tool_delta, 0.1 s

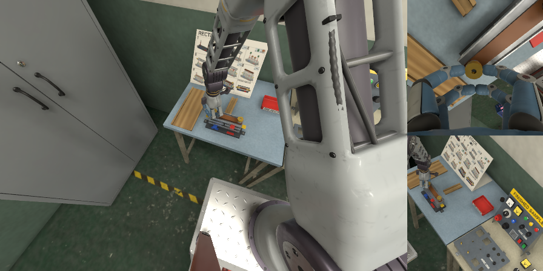R 39 585 452, 0 100 0, 48 0 -88, 26, tips 19 -23 131, 18 19 132, -18 7 127, -18 -7 127. Camera 1502, 0 88 48, 100 0 0

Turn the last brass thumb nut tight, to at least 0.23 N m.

R500500501500500498501t500499500i500501499m500500500r500500500
